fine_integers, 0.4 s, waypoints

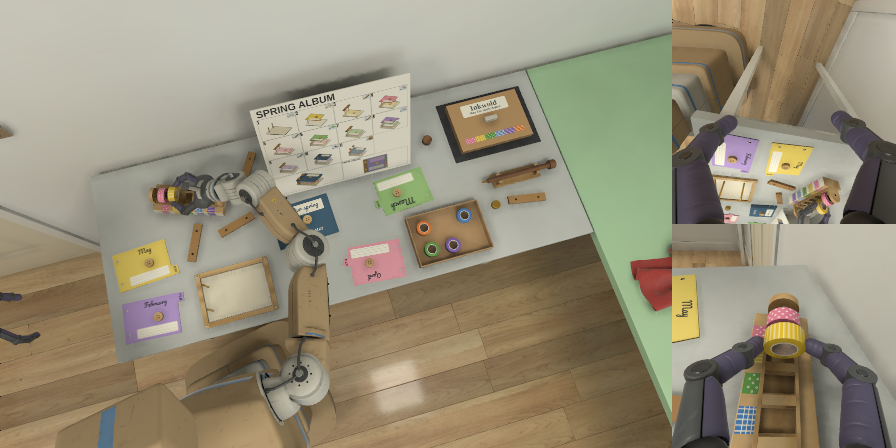R 637 -155 69, 47 72 -51, 86 -49 10, 36, tips 0 -26 146, 0 27 146. L 485 294 127, 3 -23 -97, 100 10 1, 94, tips 0 56 146, 0 -55 147. Base. Camera 95 -374 1264, 21 -12 -97, -46 -89 1
63725,-15528,6947,-20602,-12754,-12449,3618,0,-2620,14566,0,2659,14629,48545,29439,12673,19878,21918,-2237,9407,0,5557,14610,0,-5510,14660,0,0,0

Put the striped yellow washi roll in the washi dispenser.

63702,-15530,5555,-20592,-12751,-12475,2147,0,-1870,14366,0,1659,14379,48530,29432,12693,19872,21912,-2246,9426,0,5617,14616,0,-5573,14642,1,-2,0
